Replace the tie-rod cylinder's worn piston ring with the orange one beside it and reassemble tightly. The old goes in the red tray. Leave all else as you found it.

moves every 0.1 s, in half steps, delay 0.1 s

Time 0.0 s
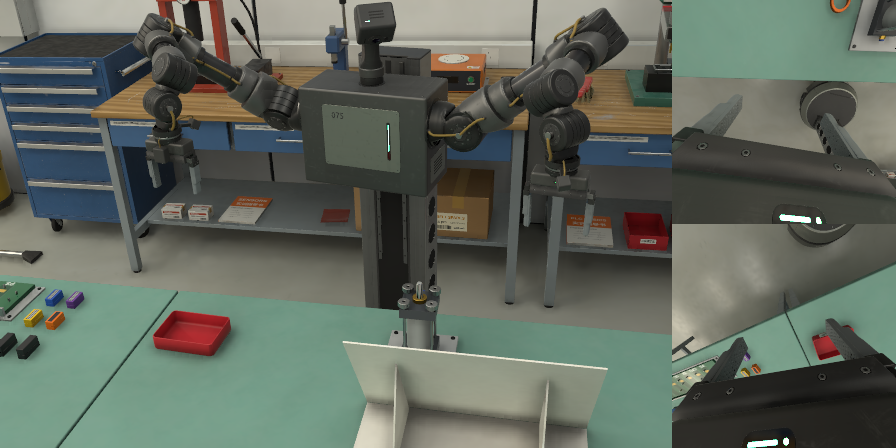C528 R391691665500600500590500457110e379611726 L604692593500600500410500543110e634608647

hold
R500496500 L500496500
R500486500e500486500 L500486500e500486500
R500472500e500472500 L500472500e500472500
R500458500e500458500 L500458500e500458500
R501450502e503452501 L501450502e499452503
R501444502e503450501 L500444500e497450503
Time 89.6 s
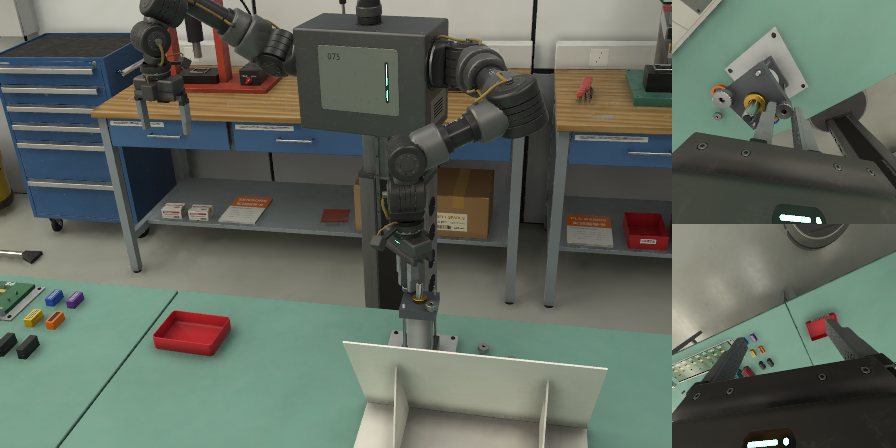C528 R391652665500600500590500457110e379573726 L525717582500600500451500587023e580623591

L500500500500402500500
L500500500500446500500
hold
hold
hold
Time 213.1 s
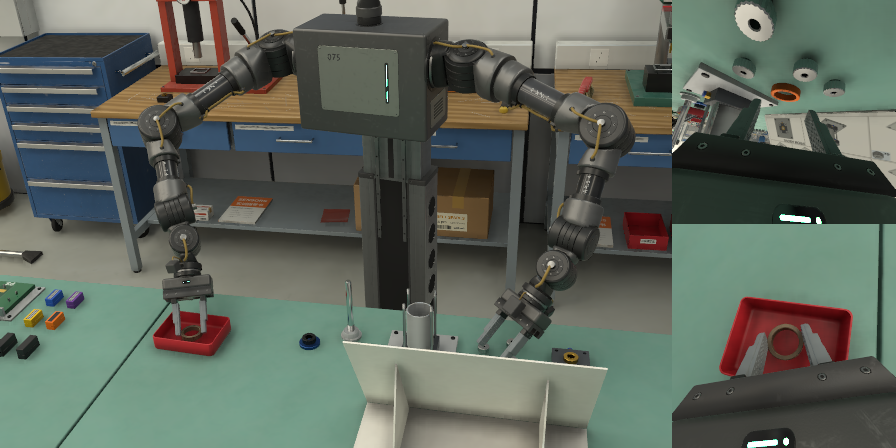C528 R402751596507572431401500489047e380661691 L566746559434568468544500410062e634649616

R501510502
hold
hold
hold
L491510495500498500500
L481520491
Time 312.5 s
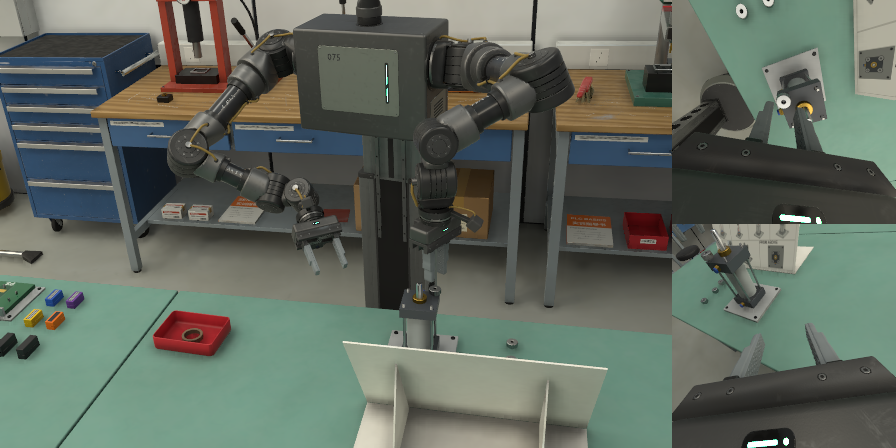C528 R484726619531550419407500464058e398672677 L540707578500600500431500428029e592612594

L548522480502414499500
L564554473500410500500
L576578470500410500500
L578586469500410500500e547554508
L578588469500410500500
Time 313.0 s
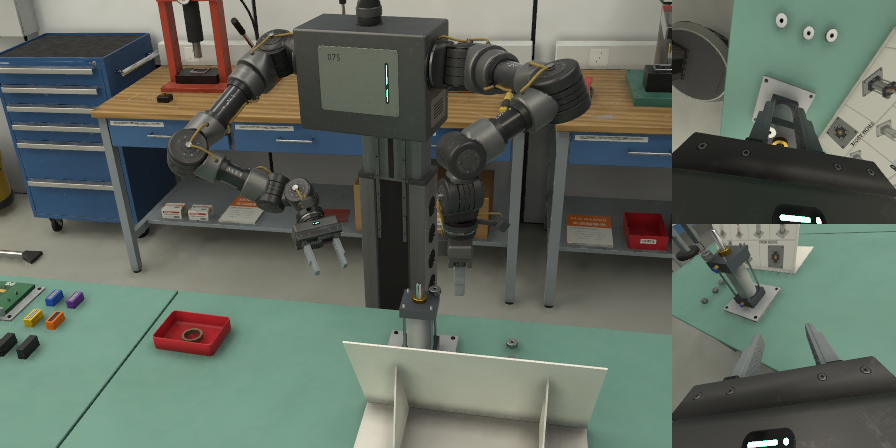C528 R484726619531550419407500464058e398672677 L553716572500600500495500400029e601618596

L578586469500410500500
L578586469497410499500
L576586470497412499500
L567580474497412499500
L552568480498412501500
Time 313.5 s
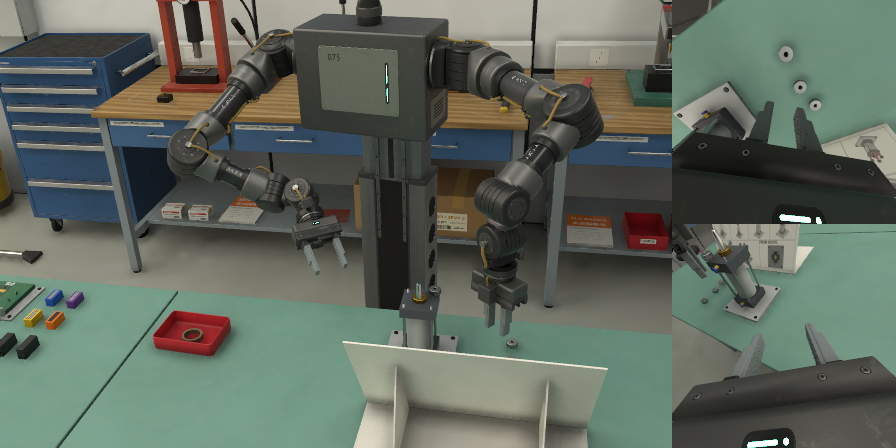C528 R484726619531550419407500464058e398672677 L572737565500600500565500424029e609632598

L531548487498410501500
L513530495500416500500
L502516499500444500500
L500508500500476500500
L500504500
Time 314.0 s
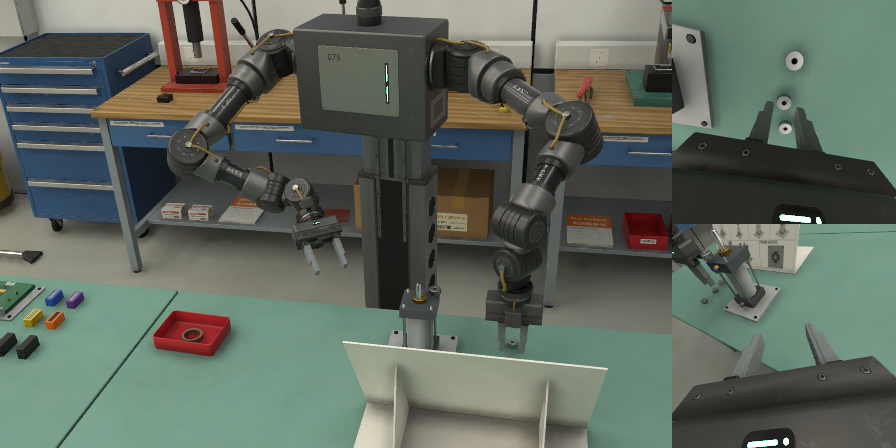C528 R484726619531550419407500464058e398672677 L577747563500600501597500476029e611642600

hold
hold
hold
L500506500
L500516500
L500528500e488512497
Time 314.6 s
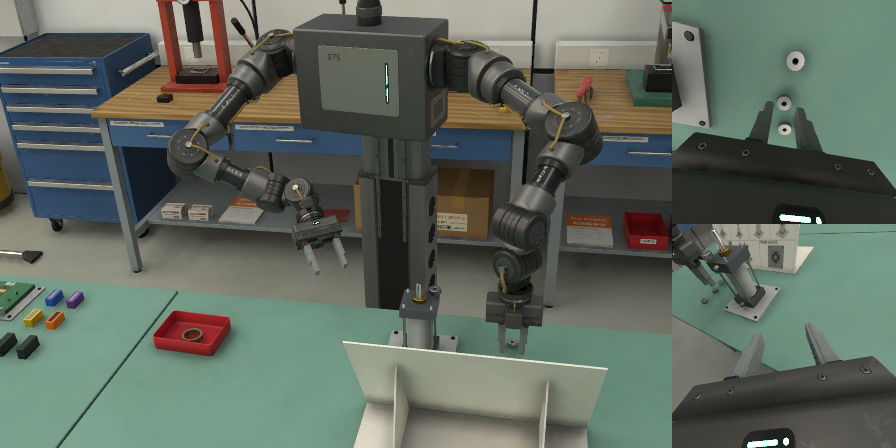C528 R484726619531550419407500464058e398672677 L578748563500600500597500476029e611642600

L500532500e488512498
L500526500
L501516502
L498508501
L500504500
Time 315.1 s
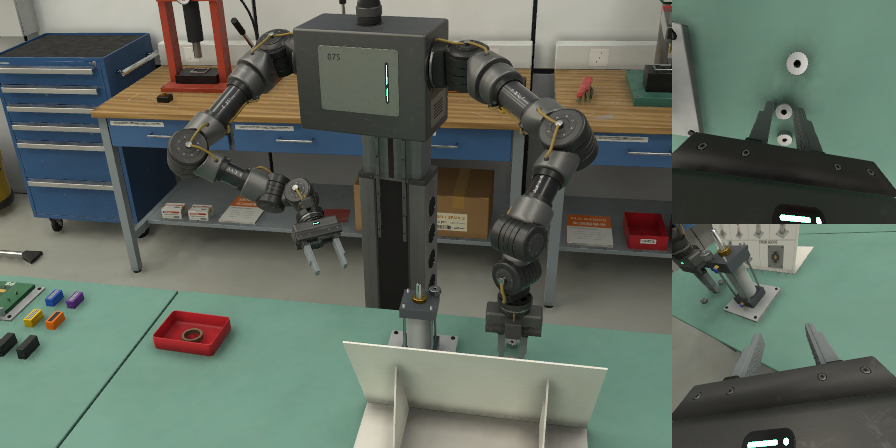C528 R484726619531550419407500464058e398672677 L578754563500600501597500476029e608645599

hold
hold
L500500500498500501471
hold
hold
hold
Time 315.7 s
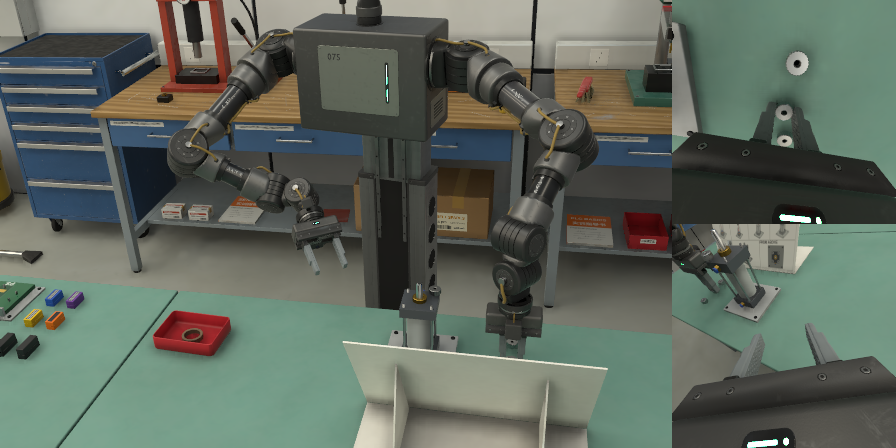C528 R484726619531550419407500464058e398672677 L578754563500600500597500476023e609646599

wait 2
L500486500500462500500
L498466501500426500500
L492436501500402500500
L482414503502400499500
L465402504502400499500
